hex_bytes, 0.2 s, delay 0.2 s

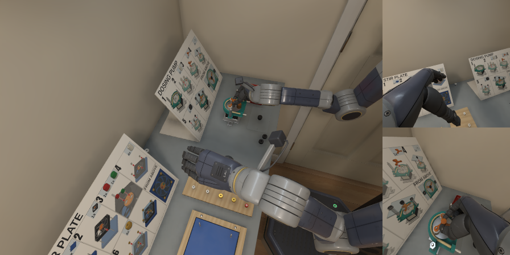R 119 727 662, -50 86 13, 25 0 97, 5, tips 15 31 124, 16 59 126, 7 44 74, -10 40 66, -22 39 59. L 1 528 282, -10 83 55, 92 29 -27, 96, tips 15 12 123, 21 -106 124, 4 -106 125, -13 -107 122, -28 -104 102. Base. Camera 1635, -8 81 59, 100 9 0

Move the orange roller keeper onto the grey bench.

800800800800800800FFF8058397F38077DC7EF8008007EC8008007F38008007F3800800800800800800000800800800800800800800800800800800800800800800800800800
